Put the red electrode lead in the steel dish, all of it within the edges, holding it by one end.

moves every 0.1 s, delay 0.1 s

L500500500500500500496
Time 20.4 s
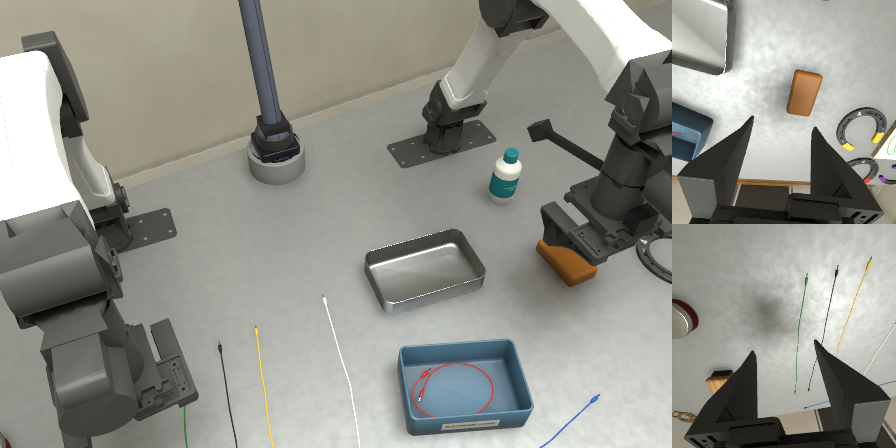C548 R443657330499600503593500538075 L580658386499600501592500538075

L497500497499501500500
L491501492498502500486
L481503483496504501500
L468504472494507501487
L459505464492509501500
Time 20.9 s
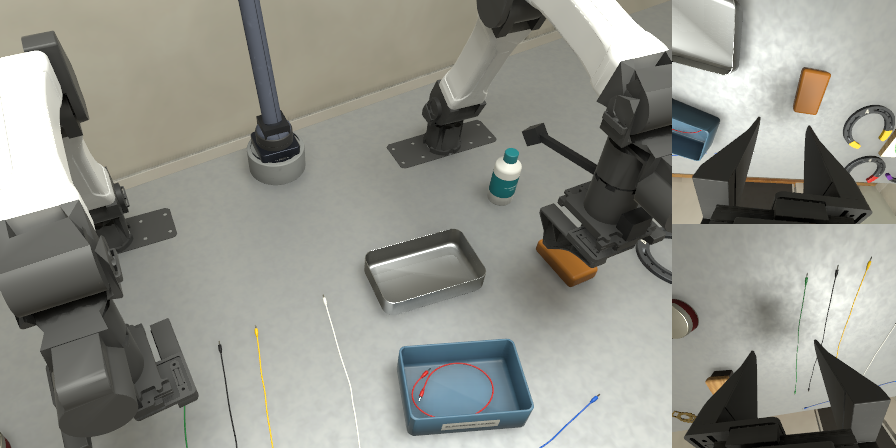C548 R443657330499600503593500538075 L576659382499600498594502535048

L455504459491510502488
L454504458490511502500
L453504457490511502487
L451504456490511502500
L449504456490511502492
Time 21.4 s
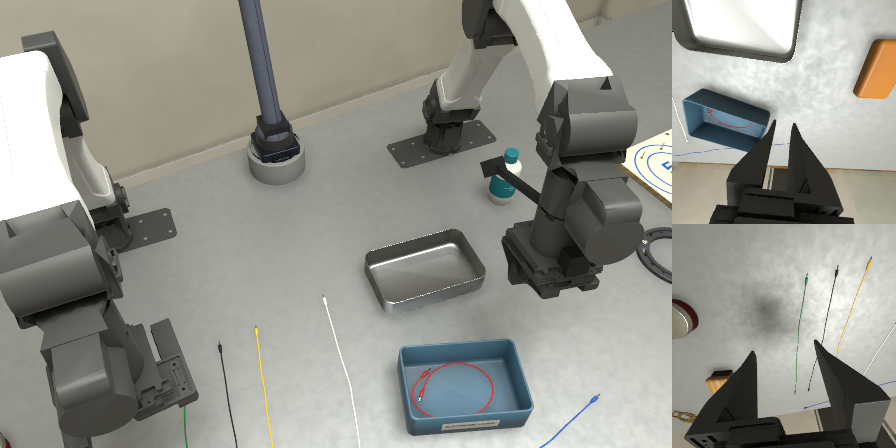C548 R443657330499600503593500538075 L555660363494599484598508518021

L449505456490511502500
L450506458490511502500
L452508458490511502500
L454509458490511501500
L460510464492509501500
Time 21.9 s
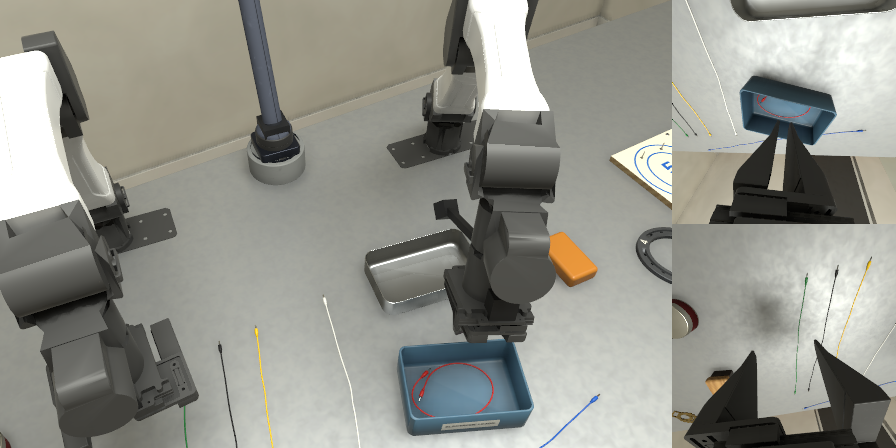C548 R443657330499600503593500538075 L535663345489595471599512500013

L469508473494507501500
L480506484
L489503491498503501500
hold
hold
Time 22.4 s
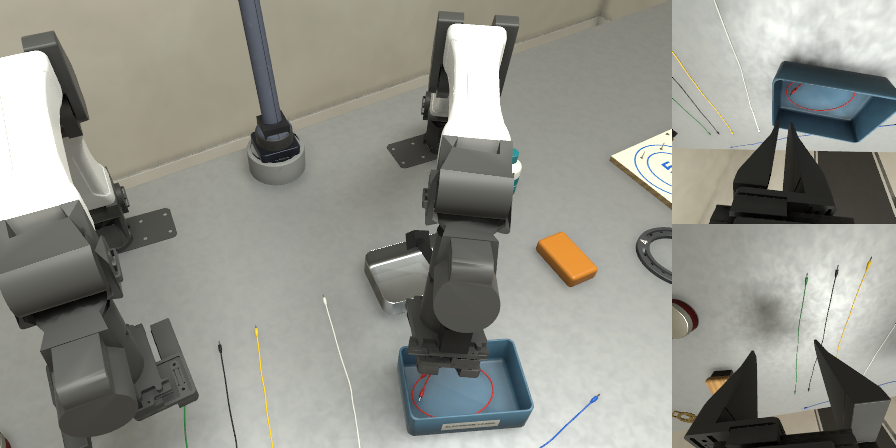C548 R443657330499600503593500538075 L527665338486593467599513494013

L498503498
L500507497
L500513497501501501500
L501522498503502501500
L503529499504502501500
L504534500503502501500
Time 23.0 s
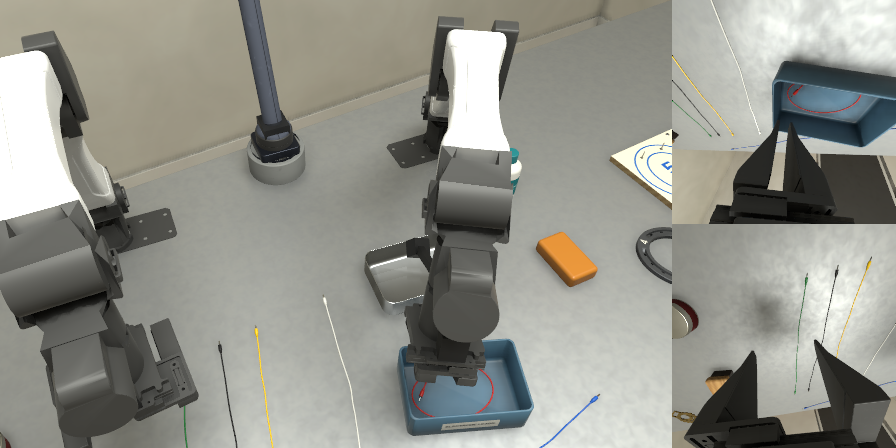C548 R443657330499600503593500538075 L527668337484593467599514492013

L504533500
L502530500
L500524501
L500516501
hold
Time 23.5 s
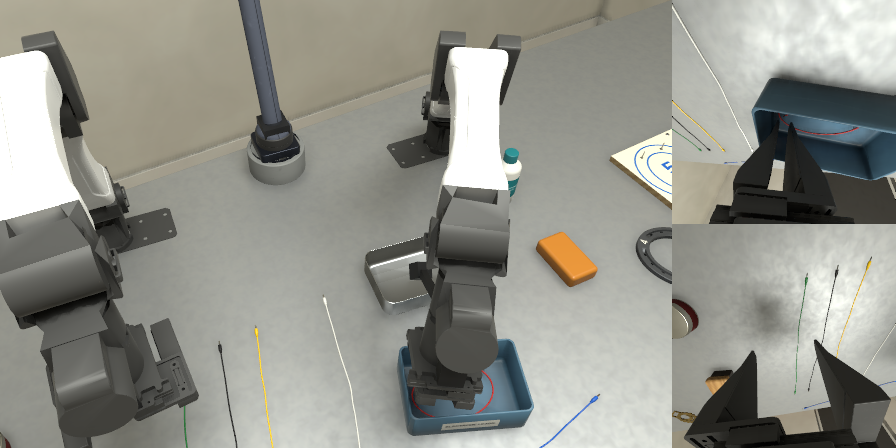C548 R443657330499600503593500538075 L528679337483593468599515491013

hold
hold
L502509503
L503512504
L502513504
L501508502
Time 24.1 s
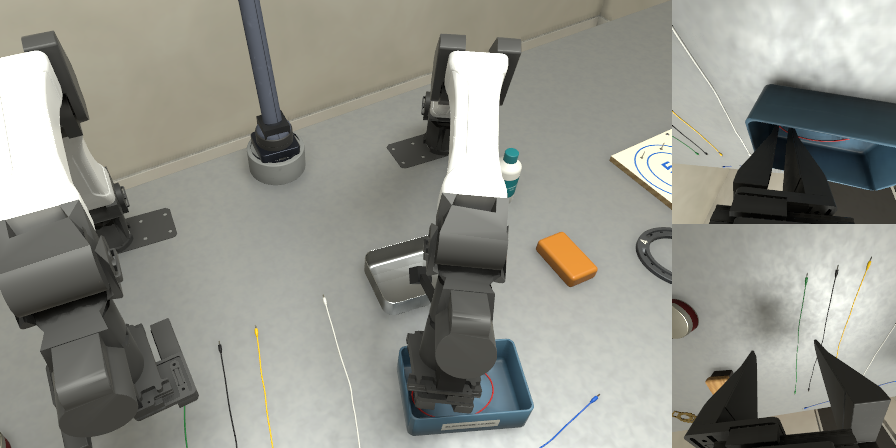C548 R443657330499600503593500538075 L528682338483594469599515491013

L501508502
L500509502501500500487
L500510502
hold
hold
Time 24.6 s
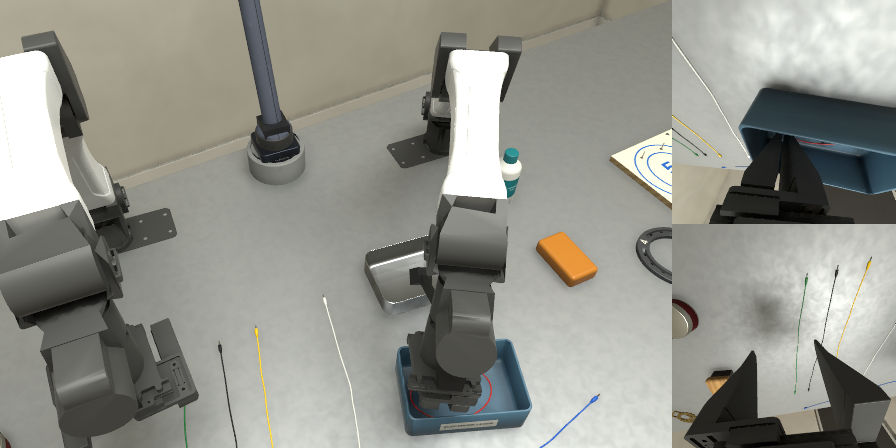C548 R443657330499600503593500538075 L528683338483593468599515491003

hold
hold
hold
L501502502
L501493503
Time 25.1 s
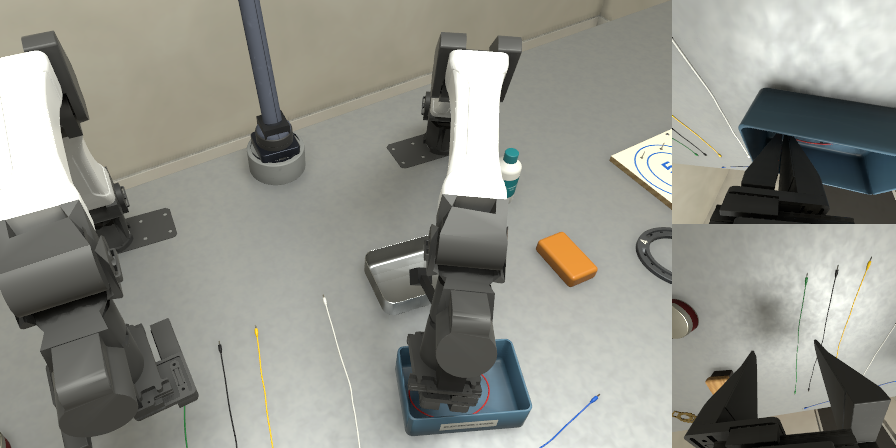C548 R443657330499600503593500538075 L528682338483593468599515491004

L500476503500501501500
L500458502496503502500
L500442501490506503500
L500432502485509505500
L499428503482511506500
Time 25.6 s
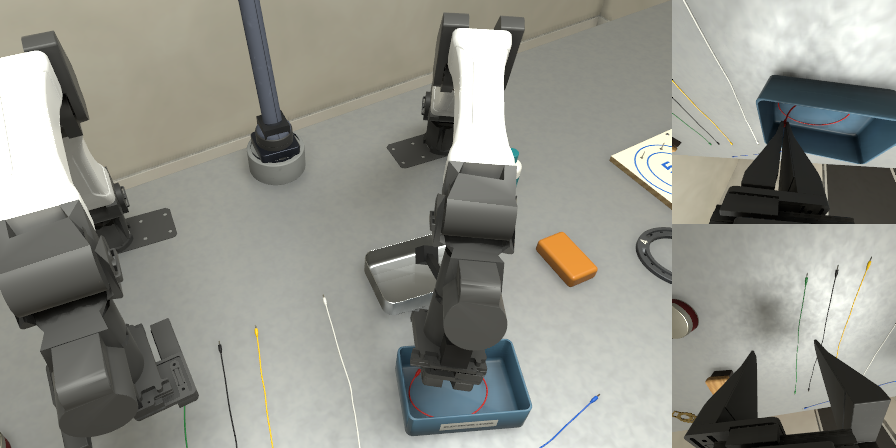C548 R443657330499600503593500538075 L528667339478590463597517484004

L499430507481512506500
L500434509481512506500
L500436510482513506500
L500436509482513506500
L500436507481513506500
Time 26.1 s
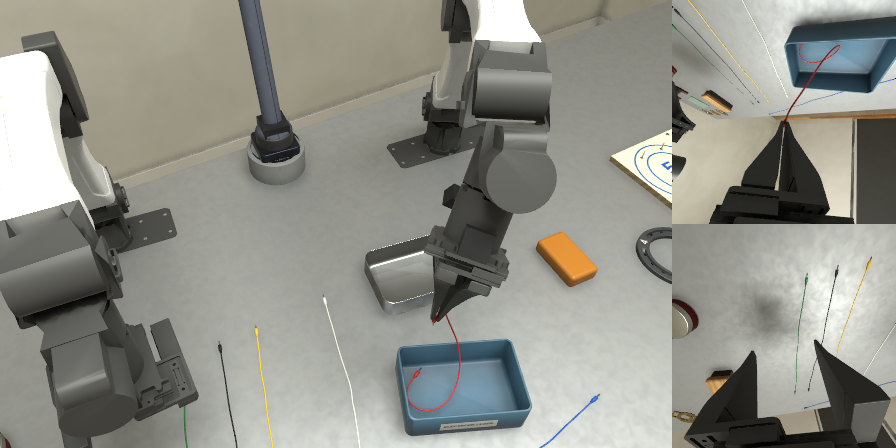C548 R443657330499600503593500538075 L528640341464576446592518464004

L500435505480513507500
L500433502480513507500
L500431501479512506500
L499432502479512506500
L498437507480513505500
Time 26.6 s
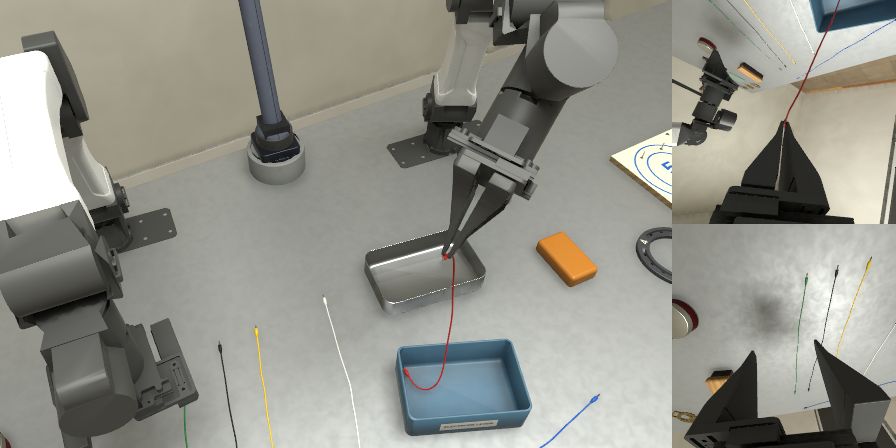C548 R443657330499600503593500538075 L528612342445553436580513442004

L497444510480514504500
L497453514481515502500
L497461518481515501500
L496470522481515499500
L495478527480515497500
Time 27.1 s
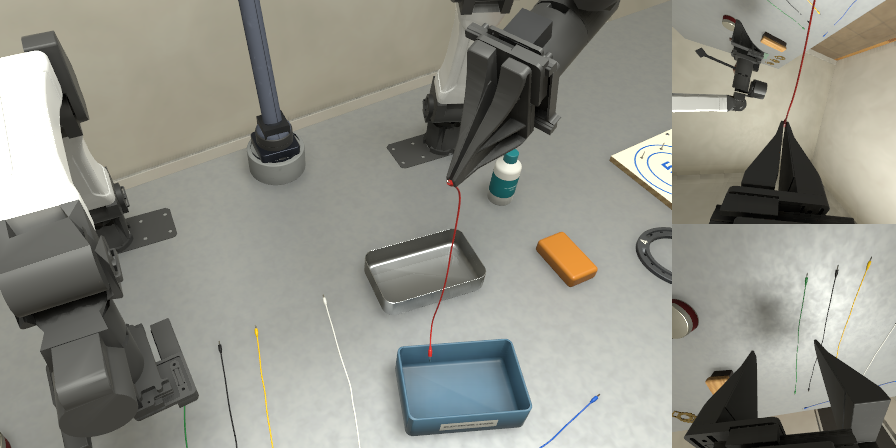C548 R443657330499600503593500538075 L527593348430533437566497425004

L493488531481515495500
L493494533482516494500
L493499533483516494500
L494500533482515494500
L493500533482515494500
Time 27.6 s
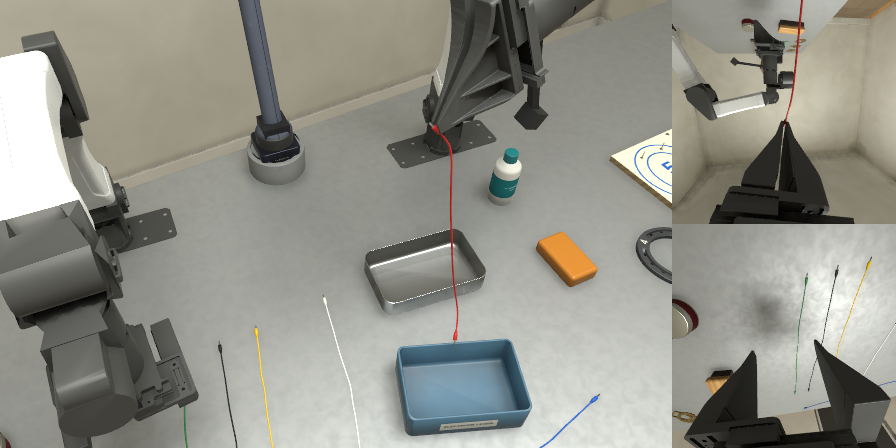C548 R443657330499600503593500538075 L524591362418524447546471416004

L493499534482515493500
L493499534482515493500
L493500534482515493500
L492501534483515494500
L492501534483515494500
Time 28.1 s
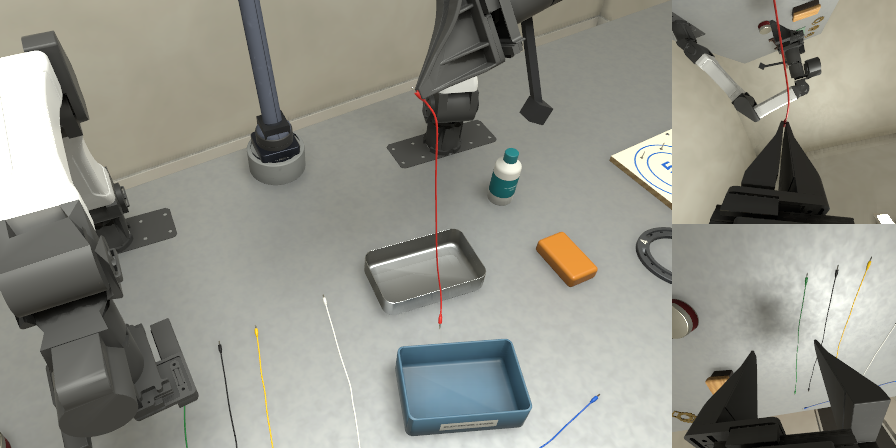C548 R443657330499600503593500538075 L521591376410521461523446419004

L492501533484514494500
L493501530486513495500
L495501523489510497500
L497499517492507498500
hold
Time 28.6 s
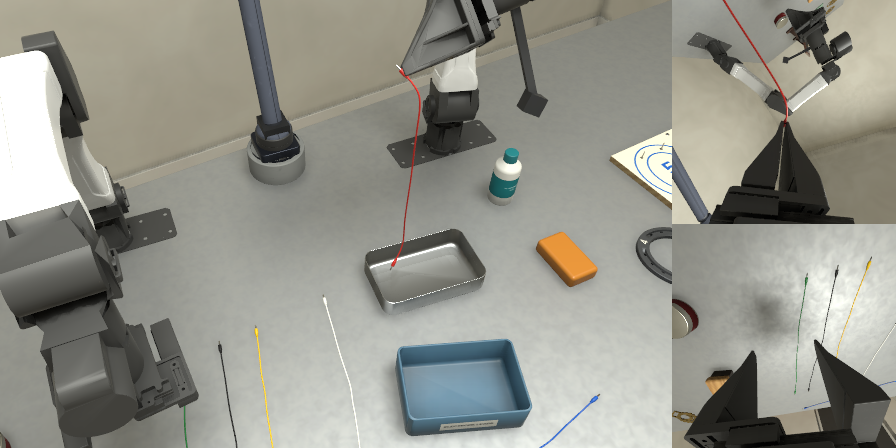C548 R443657330499600503593500538075 L519592386406521472506432427004

hold
hold
hold
hold
hold
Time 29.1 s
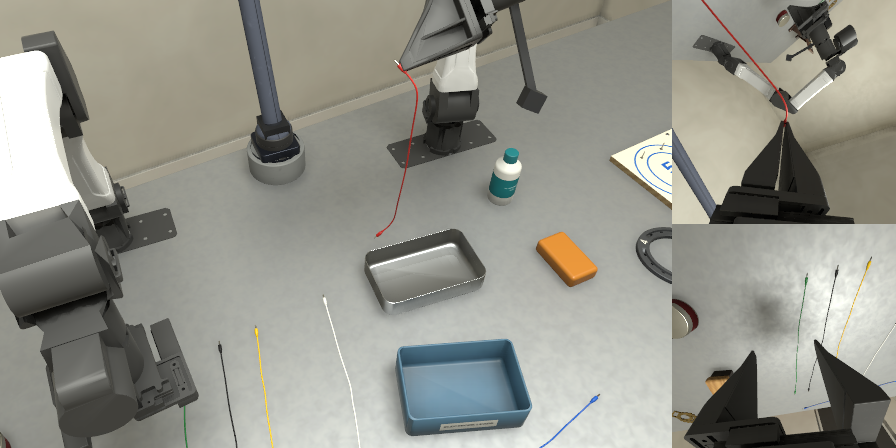C548 R443657330499600503593500538075 L518592388406521474504430429004

hold
hold
hold
hold
hold
